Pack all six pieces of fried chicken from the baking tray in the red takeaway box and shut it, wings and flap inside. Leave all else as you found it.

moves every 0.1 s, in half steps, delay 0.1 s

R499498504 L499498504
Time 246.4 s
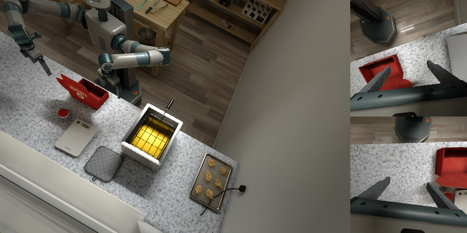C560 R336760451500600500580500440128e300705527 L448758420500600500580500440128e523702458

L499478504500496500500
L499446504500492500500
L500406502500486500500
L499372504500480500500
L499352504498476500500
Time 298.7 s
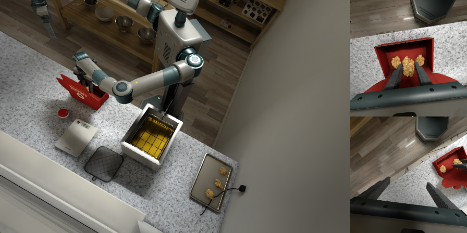C560 R352723497500600500536500407128e409663561 L404779430494599488589499455044e475704386

L500502494
hold
L500498498500500502500
hold
hold
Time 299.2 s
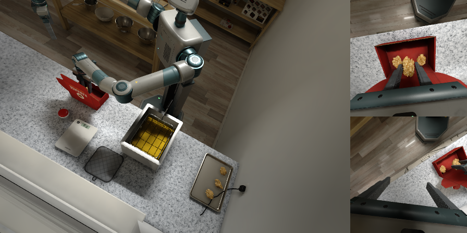C560 R352723497500600500536500407128e409663561 L403779429494599487589500455044e475704386

hold
hold
L505498497
L507498496
L507498496
hold
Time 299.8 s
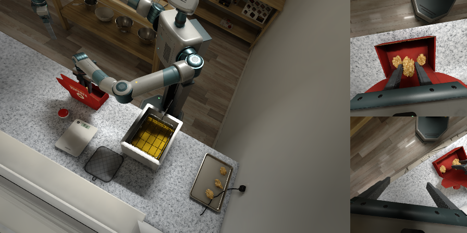C560 R352723497500600500536500407128e409663561 L403779429493599487589500455044e476704386

L505498497
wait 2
L501524496
L500552494
L498580491
L497588489
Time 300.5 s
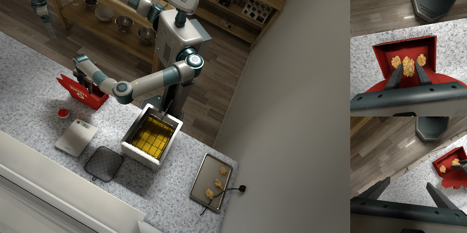C560 R352723497500600500536500407128e409663561 L403785428494599488589500455044e476708386

L497584489
L498568491
L500544492
L503526497500500500506
hold
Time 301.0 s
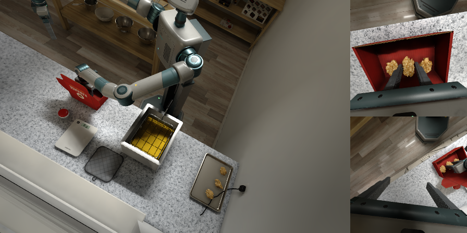C560 R352723497500600500536500407128e409663561 L402801426494599487589500455048e476716389

hold
hold
L505464503
L508428508
L510390511
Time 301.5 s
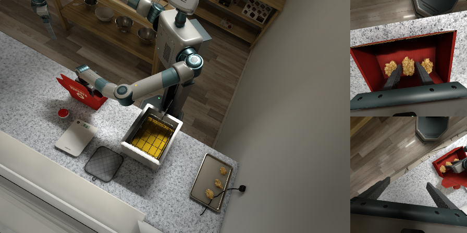C560 R352723497500600500536500407128e409663561 L402799427494599487589500455050e476713388

L519378507
L545382485500496500500
L576396460502492499500
L606410434502490499500
L621418424502488499500
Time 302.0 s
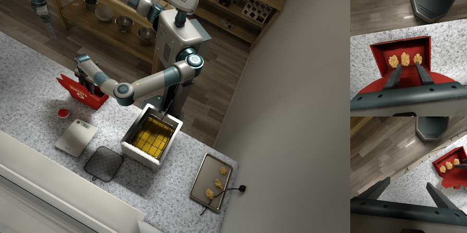C560 R352723497500600500536500407128e409663561 L411775424494599488590500457050e482700374

L628424419503488497500
L630428418503488497500
L630432418503488497500
L631436416503486497503
L631440414503486497500
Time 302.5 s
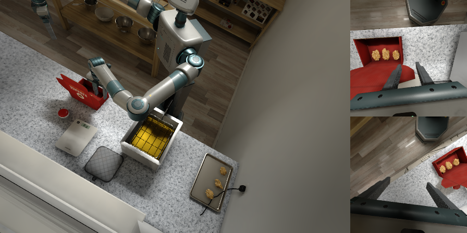C560 R352723497500600500536500407128e409663561 L438759406495599489594501465050e503691351

L634442410503486497500
L634446410503486497500
L635448409503486497500
L635452409503486497500
L633456408503486497503
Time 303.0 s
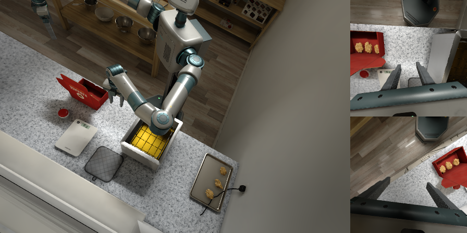C560 R352723497500600500536500407128e409663561 L466746387496600491597501475053e534686334

L633462406503486497500
L633466406503486497504e668490471
L636472405503486497500e678494482
L636478405502486499500e679500496
L636486405502486499500e679508509
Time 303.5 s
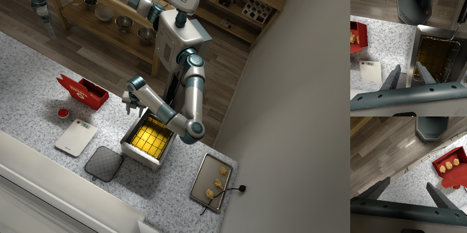C560 R352723497500600500536500407128e409663561 L495739366498600493599501485057e573685328

L635490407502486499503
L637498409500486498500
L638506411500486498500
L640514414500488498500
L641520418502488499500
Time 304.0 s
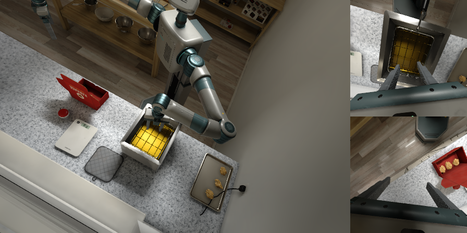C560 R352723497500600500536500407128e409663561 L525738346499600495600501495060e612688336

L643526425502488499500
L644532429500488498503e625512577
Re498506493 L645538434500490498500e614514581
L644542438500490498500e600512585
L644546444500490500500e592506585
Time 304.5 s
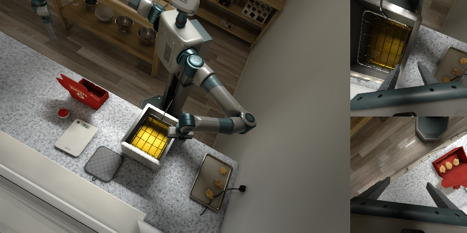C560 R353723497499600500536500407128e409664561 L556745329500600497600501504063e641690355

L647550449500490498500e585502586
L648552455500490498500e572504582
L649554458500492500500e563508578
L646556461500492500500e554508572
L648558461500492500500e547510568
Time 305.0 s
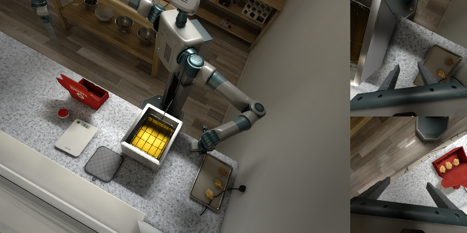C560 R352723497499600500536500407128e408664561 L589757318499600499599501511063e657692373

L647560465500492498500e537508557
L647562467499492498500e530512551
L648566470499492498500e525512541
Re501500496 L646566471e518516534
L645568473500494500500e512518524
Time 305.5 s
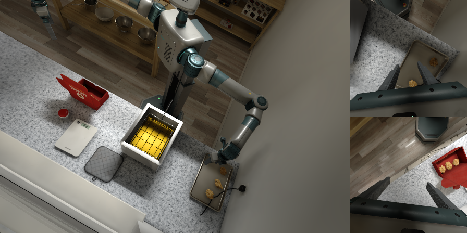C560 R353723496499600500536500407128e409664560 L621772310500600499599500517063e664695384

L641566474500494500500e508522518
L627568479500494500500e502528509
L605562484499494498500
L567542490
L532522496
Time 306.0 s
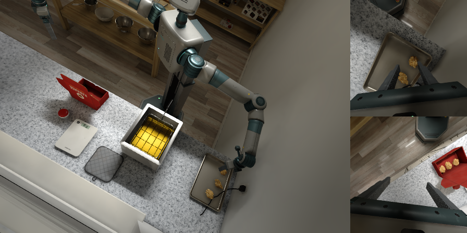C560 R353723496499600500536500407128e409663560 L649787305499600500598501521063e665700387

L509506498
L502500500
L501498502500500500500
L501498502
hold
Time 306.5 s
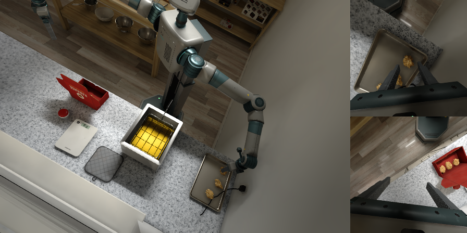C560 R352723496500600500536501407128e409663560 L651789305500600500598500521063e665700386

L500502502500498500497
L501520502500492500500
L501540502500488500500
L501558502500488500500e491532494
L501562502
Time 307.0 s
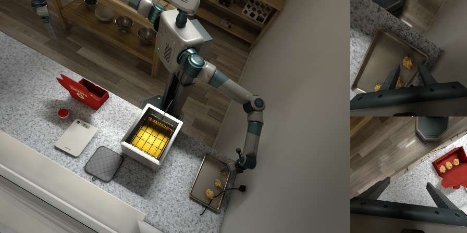C560 R352723497499600500536500407128e409663560 L652793305500600500597500526060e664703385

L501548502
L501528502
L500510502
L500502502
hold
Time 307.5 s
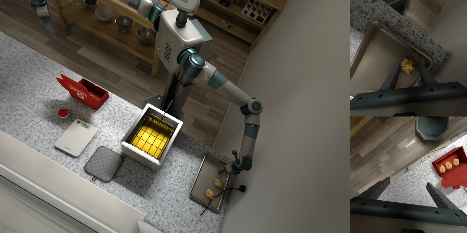C560 R353723496499600500536501407128e409663560 L652802305500600500596500528060e663706384

L501498502498500500497
hold
L501498502500500500497
hold
L499498504500500500497
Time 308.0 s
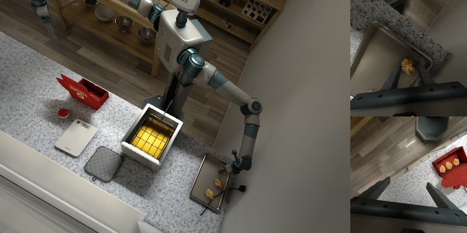C560 R353723496499600500536501407128e409663560 L652802305500600500596500528054e663706384

hold
L501496502500500500497
L501496502
L501498502500500500497
L500498502
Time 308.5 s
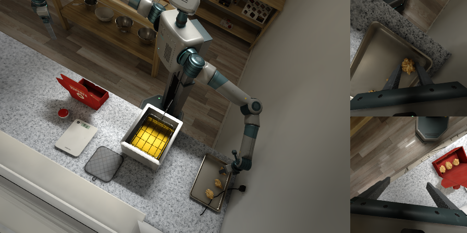C560 R352723496499600500536501407128e409663560 L652802305500600500596500528046e663706384

L500498502500500500497
hold
hold
hold
L501498502500500502497
L501492502
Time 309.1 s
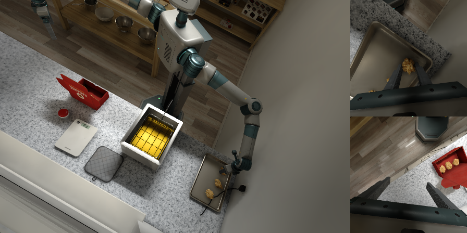C560 R352723496499600500536501407128e409663560 L652802305500600500596500528043e663706384

L499466504
L491436504e510472511
L462412513498504500500e513464514
L429402521500506500500e510460509
L397400530500508500500e508458508
